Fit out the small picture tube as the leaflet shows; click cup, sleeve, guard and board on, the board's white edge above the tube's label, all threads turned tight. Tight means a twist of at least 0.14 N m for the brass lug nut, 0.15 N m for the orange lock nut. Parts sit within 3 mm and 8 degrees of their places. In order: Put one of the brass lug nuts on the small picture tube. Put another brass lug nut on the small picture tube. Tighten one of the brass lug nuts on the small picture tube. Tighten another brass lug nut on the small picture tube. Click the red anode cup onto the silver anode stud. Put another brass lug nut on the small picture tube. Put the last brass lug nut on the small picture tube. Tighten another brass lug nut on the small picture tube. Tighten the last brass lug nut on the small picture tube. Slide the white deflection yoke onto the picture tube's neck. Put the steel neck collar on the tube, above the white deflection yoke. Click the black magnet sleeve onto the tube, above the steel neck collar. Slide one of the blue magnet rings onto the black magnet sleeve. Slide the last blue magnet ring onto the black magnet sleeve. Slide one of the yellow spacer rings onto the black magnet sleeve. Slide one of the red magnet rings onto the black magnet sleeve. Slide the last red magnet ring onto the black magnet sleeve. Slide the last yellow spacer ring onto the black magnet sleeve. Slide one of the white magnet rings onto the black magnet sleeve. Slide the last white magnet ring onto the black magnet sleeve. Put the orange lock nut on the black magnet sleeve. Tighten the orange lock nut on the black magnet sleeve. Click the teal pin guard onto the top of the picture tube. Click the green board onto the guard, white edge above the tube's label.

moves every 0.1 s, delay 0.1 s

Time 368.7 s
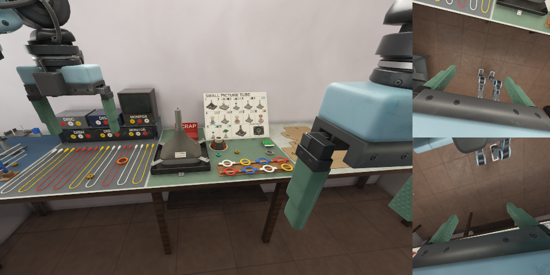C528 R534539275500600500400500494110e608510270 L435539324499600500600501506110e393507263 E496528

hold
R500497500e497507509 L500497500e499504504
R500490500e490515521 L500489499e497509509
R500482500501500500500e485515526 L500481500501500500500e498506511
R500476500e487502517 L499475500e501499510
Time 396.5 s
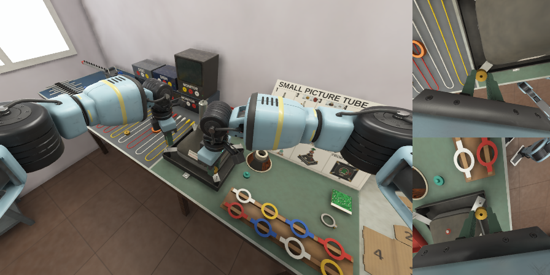C544 R504616326500600500442500418025e575550296 L462615360500600500550500414023e419547296 E500544

R509514493 L488510492
R507516494 L491513493
R503513498 L497512497
R501511500 L499511500
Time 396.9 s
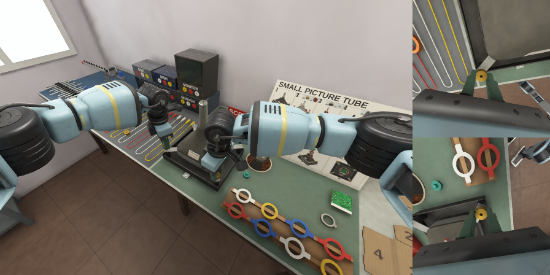C544 R506621323500600500442500418025e578552296 L459619357500600500550500414023e415548295 E500544

R500508500 L500508501
R500504500 L501505500
R500502500 L500502500
hold
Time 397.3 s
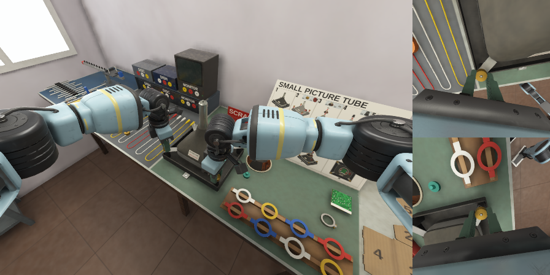C544 R506624324500600500442500418025e577554296 L459622357500600500550500414023e415550295 E500544

hold
R500501500500523500492 L500501500500524500504
R500501500500547500500 L500501500500548500500
R500500500500557500500 L500501500500557500500e500498500
R500500500500558500500 L500501500500557500500
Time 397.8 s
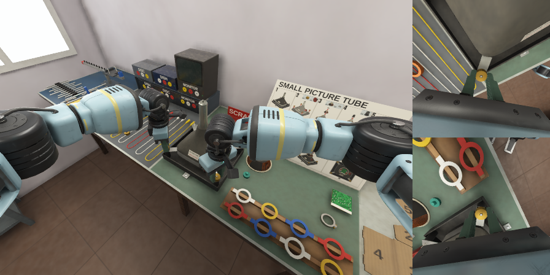C544 R506623324500600500413500451024e578554296 L459622357500600500507500400023e415550295 E500544

R500500500500557500500 L500501500500557500500
R500500500500557499500 L500501500500557500500
R500500500500557499500e499501500 L500501500500557500500
R500501500500557500500 L500501500500557500500
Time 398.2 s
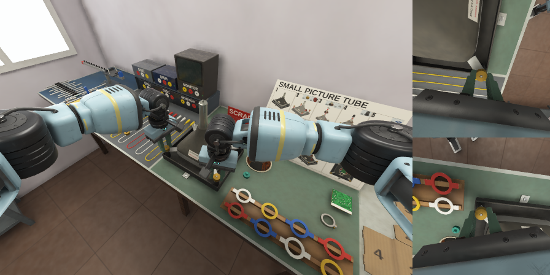C544 R507623323500600500406500535024e578556295 L459622357500600500429500430023e415550295 E500544

R500501500500557500500 L500501500500557500500
R500501500500557500500 L500501500500557500500
R500501500499557500500 L500501500500557500500
R500501500499558500500 L500501500500557500500
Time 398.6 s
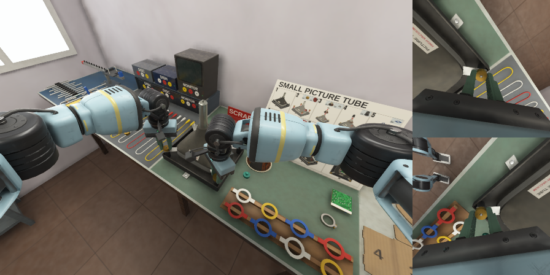C544 R507624323500600500466500594024e578558295 L459622357500600500400500508023e415551295 E500544

R500501500500558500500e500502500 L500501500500557500500
R500501500500557500500 L500501500500557500500
R500501500500557500500 L500501500500557500500
R500501501500557499500 L500501500500557500500
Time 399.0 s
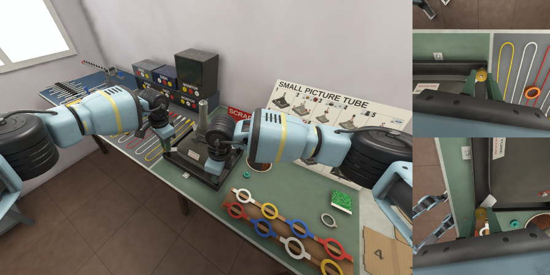C544 R507623323500600500549500587024e578559295 L459622357500600500441500581023e415551295 E500544

R500501501499557500500 L500501500500557500500
R500501501500557500500 L500501500500557500500e501498500
R500501501500557499500 L500501500500557500500
R500501501500557500500 L500501500500557500500
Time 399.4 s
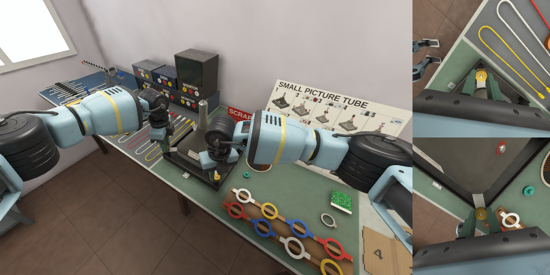C544 R506624323500600500598500520024e578562294 L459622357500600500523500597023e415552295 E500544

R500501501500557499500 L500501500500557500500
R501501501500558499500 L500501500500557500500
R501501501500558499500 L500501500500557500500
R501501501500557499500 L500501500500557500500
